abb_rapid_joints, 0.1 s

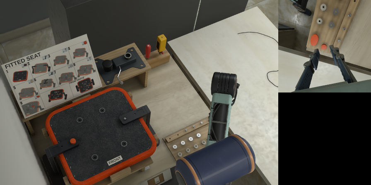R joints 32 47 -15 109 24 28 -7, 359 -321 111, -1 1 -100, 84 55 0, 38. Torso joints 409. Base. Camera -265 526 1865, 46 -27 -84, -47 -88 3
MoveAbsJ [31.9,46.6,-15.2,109.1,24.0,27.9,-7.2], vmax, fine, tool0;
g_MoveTo 37.6;
Set_torso [409.2];
Set_base [0.0,0.0,0.0];

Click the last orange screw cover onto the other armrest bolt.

MoveAbsJ [34.5,51.5,-13.2,106.6,24.3,24.9,-9.8], vmax, fine, tool0;
